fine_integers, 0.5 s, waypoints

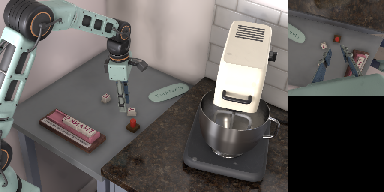R 534 -113 954, 3 -8 -100, -94 -35 0, 39. Base. Camera -486 -730 1903, 70 37 -61, 49 -87 3
53428,-11265,95420,25418,-17602,1111,3886,0,0,0

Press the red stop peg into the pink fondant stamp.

53202,-14188,93224,20872,-23444,107,3886,-5,-21,-5
